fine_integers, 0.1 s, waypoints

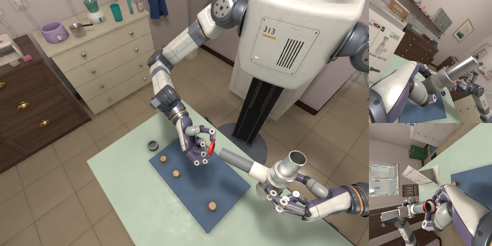R 502 -15 1071, -16 98 13, 75 20 -63, 21, tips 17 22 106, 17 72 107, 6 45 64, -10 42 57, -22 41 52. L 500 156 1079, -14 -96 -23, -99 12 8, 44, tips 9 -15 124, 23 -74 125, 6 -76 125, -10 -42 56, -22 -41 51. Base. Camera 720 55 1529, -44 -35 -83, -57 82 -4
50241,-1456,107060,-12695,-7334,-5971,2146,1750,2163,10599,1668,7160,10746,621,4458,6396,-1027,4222,5749,-2168,4125,5233,49998,15592,107936,13064,-13896,9432,4438,949,-1545,12386,2319,-7392,12485,576,-7574,12488,-990,-4245,5594,-2174,-4144,5067,0,0,0

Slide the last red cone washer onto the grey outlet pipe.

50343,-899,106460,-12222,-7309,-5789,665,1749,2499,10478,1683,6757,10658,623,4466,6398,-971,4101,5773,-2124,4119,5228,50028,15624,107953,13175,-13932,9310,2905,1686,-5652,11079,2131,-5530,12006,530,-5594,11819,-1003,-4270,5587,-2098,-4063,5108,0,-1,-3
